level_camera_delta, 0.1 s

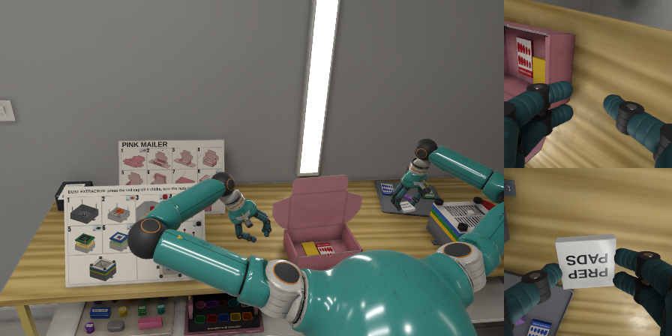R 578 786 1212, -3 99 12, -96 0 -27, 44, tips 0 -31 145, 12 30 147, -12 30 146. L 44 795 1024, 48 87 14, -83 50 -23, 26, tips 0 22 145, 12 -21 146, -12 -21 146. Base. Camera 944, 1 48 88, 100 -3 0

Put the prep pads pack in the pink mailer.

R501501501500500500485t500508498i500494499m500493498 L501500500t500500500i500501499m500500500 B490523473
